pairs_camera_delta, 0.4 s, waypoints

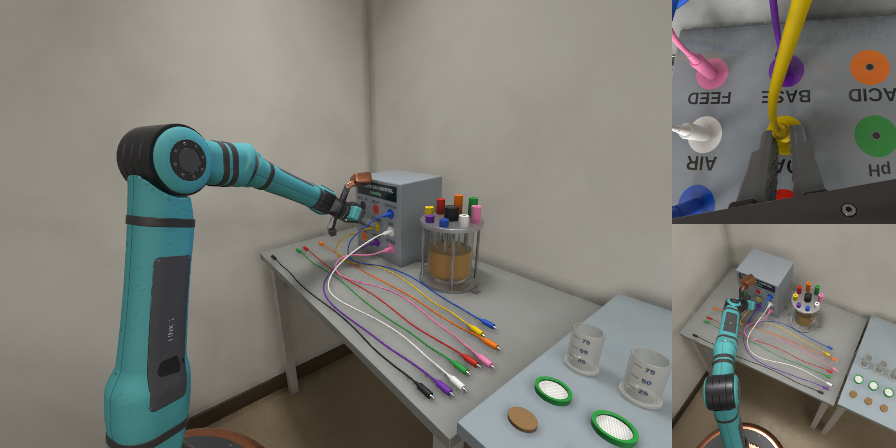R 130 3 1135, 80 38 47, -49 -3 87, 12. Base. Camera 1251, -7 -95 -31

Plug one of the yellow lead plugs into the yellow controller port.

position x=+10 y=-2 z=+3 rotation rx=+9.8 ry=-2.2 rz=+4.5 grip=-12 | base forward=+0 left=+0 turn_left=+0.0
